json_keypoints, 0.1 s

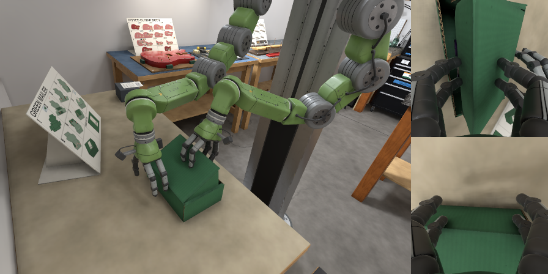R 606 -53 65, 0 14 -99, -1 -99 -14, 111, tips 19 -63 147, 18 63 147, -18 63 147, -18 -63 147. L 468 3 118, 42 0 -91, 91 -1 42, 52, tips 19 33 146, 18 -35 147, -18 -35 147, -18 34 147. Base. Camera 856 446 611, -57 -60 -56, -76 64 9
{"right": {"points": [605.9, -70.3, 183.5, 607.1, 11.2, 73.9, 605.3, -118.1, 55.6], "thumb": [18.6, -63.4, 146.9], "index": [18.4, 63.2, 147.0], "middle": [-18.4, 62.8, 146.8], "ring": [-18.4, -62.7, 146.9]}, "left": {"points": [417.8, 3.3, 227.4, 500.6, 2.6, 133.4, 435.4, 3.3, 103.4], "thumb": [19.1, 33.0, 146.4], "index": [18.4, -34.8, 146.5], "middle": [-18.4, -35.3, 147.1], "ring": [-18.4, 33.8, 147.1]}, "base": [0.0, 0.0, 0.000]}

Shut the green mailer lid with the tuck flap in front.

{"right": {"points": [605.4, -69.9, 183.7, 606.6, 11.5, 74.0, 604.8, -117.8, 55.8], "thumb": [18.6, -63.3, 146.9], "index": [18.4, 63.4, 146.9], "middle": [-18.4, 63.0, 146.8], "ring": [-18.4, -63.3, 147.2]}, "left": {"points": [398.9, 4.5, 208.6, 485.8, 3.6, 121.0, 436.7, 4.1, 91.1], "thumb": [18.2, 31.9, 146.4], "index": [18.4, -32.6, 146.3], "middle": [-18.4, -31.1, 146.3], "ring": [-18.4, 31.6, 146.2]}, "base": [0.0, -0.2, 0.000]}
